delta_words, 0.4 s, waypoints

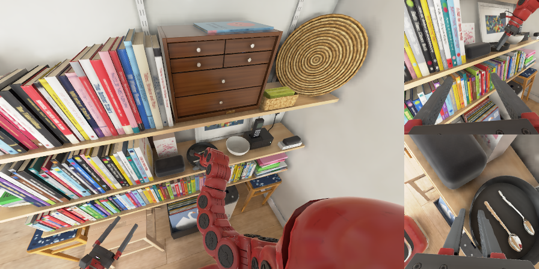R -35 730 491, -37 86 35, 42 -18 89, 25. L -323 704 185, 33 15 93, 95 -2 -33, 80. Camera 761, 0 69 72, 100 0 0

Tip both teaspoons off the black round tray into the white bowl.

R right 1 down 13 away 2 tipaway 0 L right 0 tipaway 0
